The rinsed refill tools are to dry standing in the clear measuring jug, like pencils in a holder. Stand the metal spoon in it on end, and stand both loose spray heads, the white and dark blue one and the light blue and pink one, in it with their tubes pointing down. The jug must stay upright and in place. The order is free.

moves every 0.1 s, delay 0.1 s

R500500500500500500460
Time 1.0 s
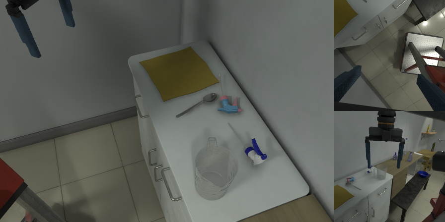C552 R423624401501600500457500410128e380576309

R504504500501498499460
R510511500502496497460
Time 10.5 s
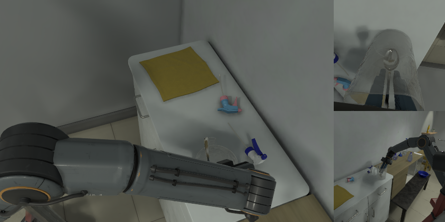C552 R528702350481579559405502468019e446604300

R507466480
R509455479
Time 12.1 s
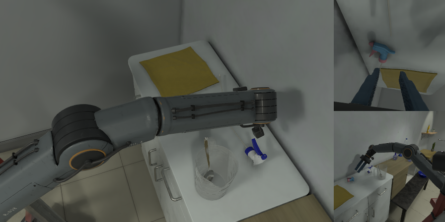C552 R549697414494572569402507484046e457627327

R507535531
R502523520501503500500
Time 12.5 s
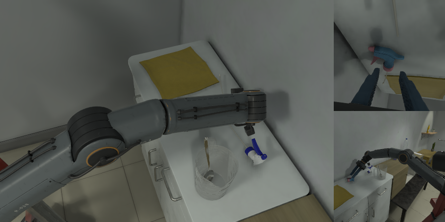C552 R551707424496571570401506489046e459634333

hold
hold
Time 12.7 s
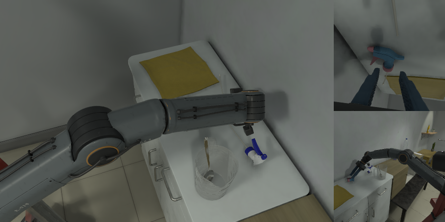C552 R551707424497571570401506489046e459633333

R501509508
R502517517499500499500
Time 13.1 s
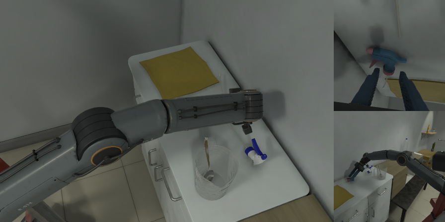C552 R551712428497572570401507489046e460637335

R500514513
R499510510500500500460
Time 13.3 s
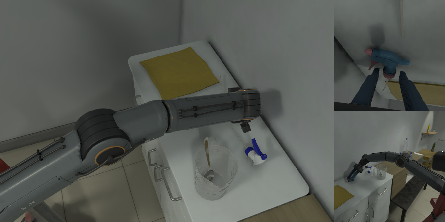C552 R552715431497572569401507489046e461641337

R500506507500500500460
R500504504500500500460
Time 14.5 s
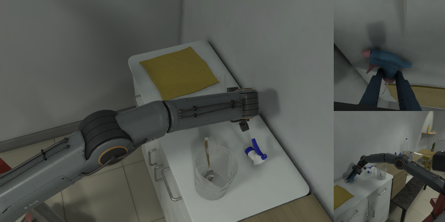C552 R552718434497572569401506489030e461644339

R493469484495493490500
R487465468489486482500
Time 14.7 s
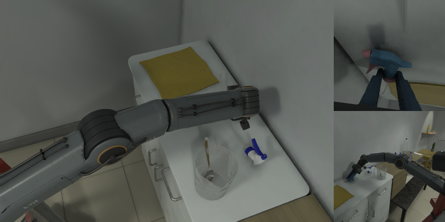C552 R551713433497573569401509487030e459638337

R483460457485482478500
R484464452483481477500
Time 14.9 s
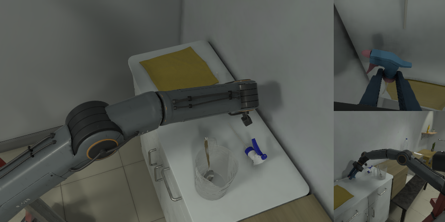C552 R548705425502578562406522474030e453624334

R486463448483480476500
R489463446482479476500
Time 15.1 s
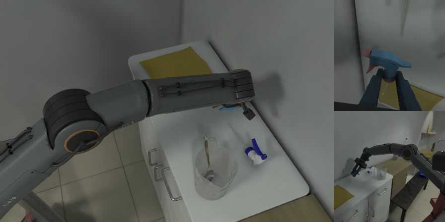C552 R545699418506583556413531463030e449618332

R492462444482479477500
R494461444482479478500
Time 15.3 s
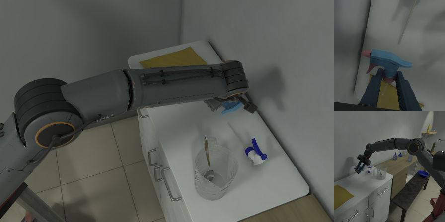C552 R542689404515588545430542442030e437603326

R497461444481480478500
R499460444481480478500
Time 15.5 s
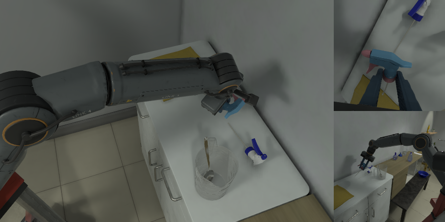C552 R541681392523590537446543428030e429595321

R499460445480479479500
R499460445479479480500
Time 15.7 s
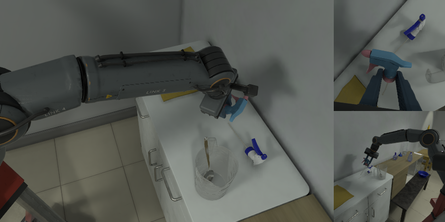C552 R540673381533590529464540416030e421589316

R498461445478480480500
R498462445477481481500
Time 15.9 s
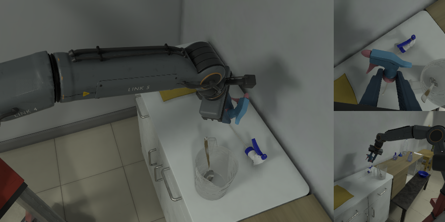C552 R540665369542588521484530406030e413584312

R497465448477482482500
R496472453478483484500
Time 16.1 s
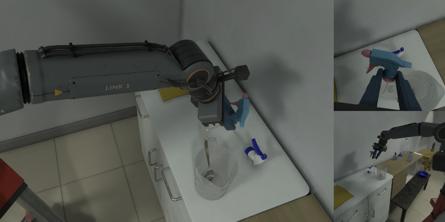C552 R539657358551585514500516401030e405581308

R496486465483487488500
R498500479489493493500
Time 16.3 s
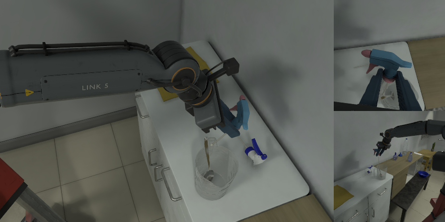C552 R538652349559580508513501401030e399579304

R500505491495497497500
R500502497498499499500
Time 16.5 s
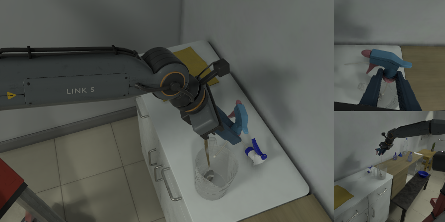C552 R537652346561579506517495402030e398578304

hold
hold
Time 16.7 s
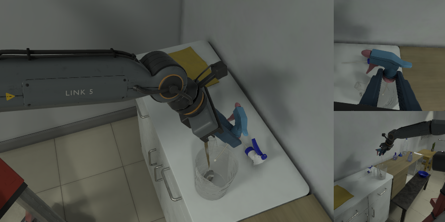C552 R537653345562578505517493402030e397578304

R500519499501501500500
R499539498
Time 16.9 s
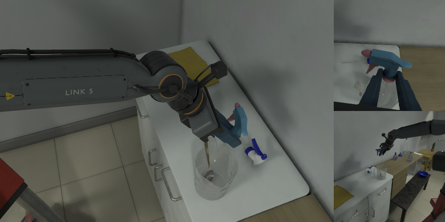C552 R537653345562578505517493402030e398578304

R499550498
R498547498500501500500
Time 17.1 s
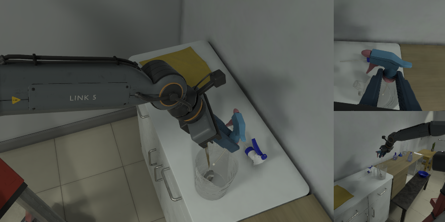C552 R537663345562578505517493402030e400579305

R498546498500501500500
R498543499
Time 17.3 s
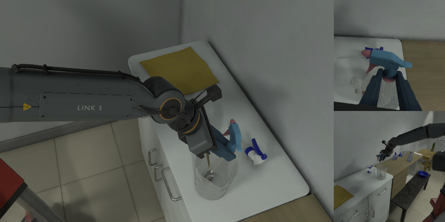C552 R537673344562578505516493401030e402580306

R498537500
R499531500
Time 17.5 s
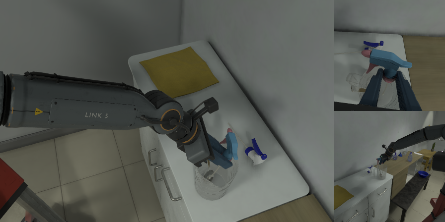C552 R537682344562578505516493401030e405581307

R499524500
R499518499
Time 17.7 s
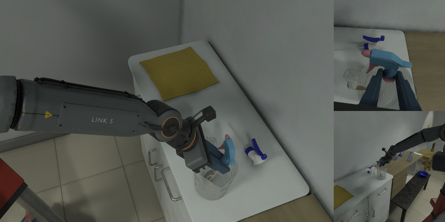C552 R536688344562578505516493401030e407582308

R499512499
R500508500
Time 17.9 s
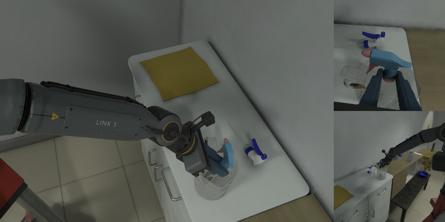C552 R536692344562578505516493401030e408582308

hold
hold
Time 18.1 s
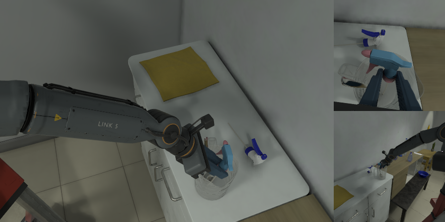C552 R536693344562578505516493401030e409582309

hold
R500502500501500500511
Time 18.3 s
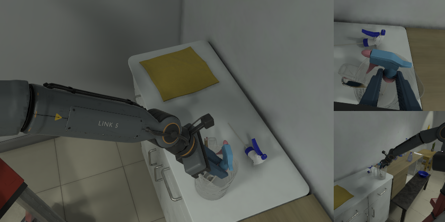C552 R536693344562578504516493402030e409582308

hold
hold
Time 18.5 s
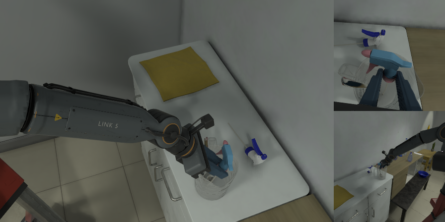C552 R536693344562578505516494401030e409582308

hold
hold
